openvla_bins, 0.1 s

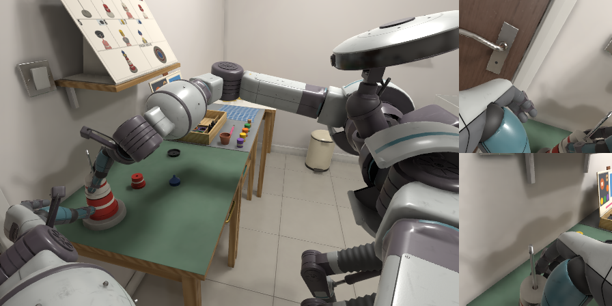R -383 76 697, -57 78 26, -28 -48 83, 46, tips 22 23 153, 30 88 155, 6 90 155. L -393 134 580, 2 1 100, 100 7 -2, 92, tips 21 -2 153, 30 -114 155, 6 -114 154. Base. Camera 1359, 3 -87 -49

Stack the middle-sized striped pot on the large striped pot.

128 128 128 128 128 128 68 128 128 128 128 128 128 128 128 128 128 128 128 128 128 128 195 128 128 128 128 128 128 128 128 128 128 128 128
